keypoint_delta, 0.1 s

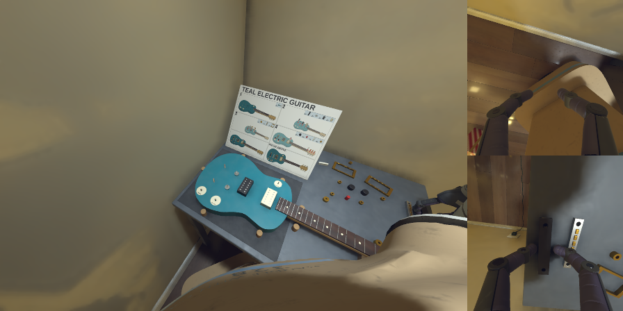R 701 567 213, 0 100 0, -91 0 42, 27, tips 0 -22 146, 0 22 147. L -323 912 -164, 0 100 0, 22 0 98, 40, tips 0 28 146, 0 -28 147. Base. Head -20 49. Camera 1343, 0 75 66, 100 0 0

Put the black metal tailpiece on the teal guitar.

R500500500493500503507500497t500505500i500495500 L500500500501500504499500496t500500500i500500500 B500500500
